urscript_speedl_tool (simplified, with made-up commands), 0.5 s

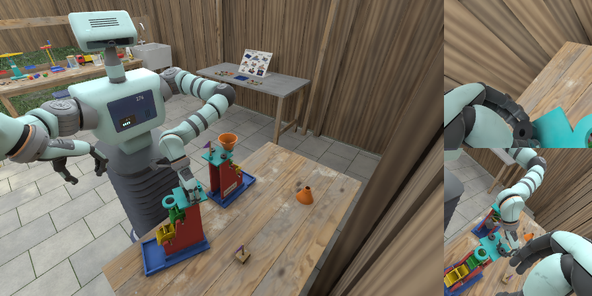R -304 306 332, -8 100 5, 75 3 66, 34, tips 13 16 104, 20 63 105, 6 62 105. L -124 562 478, -1 100 -1, -66 0 75, 21, tips 14 -21 105, 20 -54 105, 5 -56 106. Base. Camera 867, -2 59 81, 100 3 0

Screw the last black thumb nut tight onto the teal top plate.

right: speedl(in_tool([0.000, 0.000, 0.000, 0.00, 0.00, 0.00]), a=5)
right: rq_move(148)
right: set_thumb([0.000, 0.000, 0.000])
right: set_index([0.000, 0.000, 0.000])
right: set_middle([0.000, 0.000, 0.000])
left: speedl(in_tool([0.000, 0.000, 0.000, -0.01, -0.02, 2.02]), a=5)
left: rq_move(236)
left: set_thumb([0.000, -0.006, -0.002])
left: set_index([-0.002, 0.004, 0.000])
left: set_middle([0.000, 0.003, 0.000])
set_base([0.000, 0.000, 0.000])
